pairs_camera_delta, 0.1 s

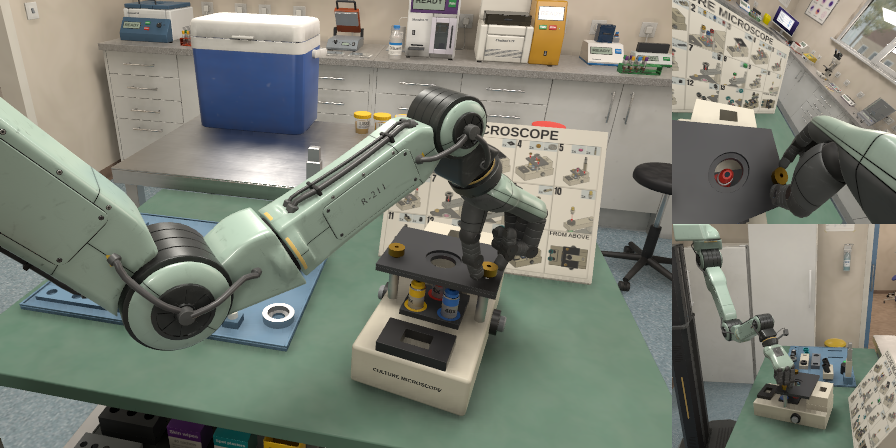R 223 58 764, -1 89 46, 90 -19 39, 14, tips 18 33 148, 22 78 150, 8 54 84, -14 50 75. Camera 561, 3 -89 -45

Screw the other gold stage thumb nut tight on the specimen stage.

grip=-4 thumb thumb_x=-13 thumb_y=+4 thumb_z=+0 index index_x=+13 index_y=-4 index_z=+0 middle middle_x=+0 middle_y=+0 middle_z=-1 ring ring_x=+0 ring_y=+0 ring_z=+0
